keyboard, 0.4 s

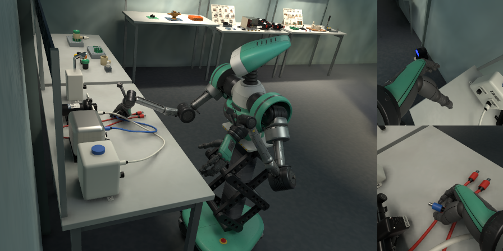R -308 899 1694, -69 72 3, 40 34 85, 14, tips 15 26 125, 15 66 125, 7 44 74, -10 40 66, -21 39 60. L 144 692 1041, -79 61 11, -7 -26 96, 96, tips 15 12 123, 21 -106 124, 4 -106 125, -13 -107 122, -28 -104 102. Base. Camera 918, 6 47 88, 99 -13 0

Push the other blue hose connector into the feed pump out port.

R> d3 f1 x14 thumb 0 8 -1 index 1 -9 -1
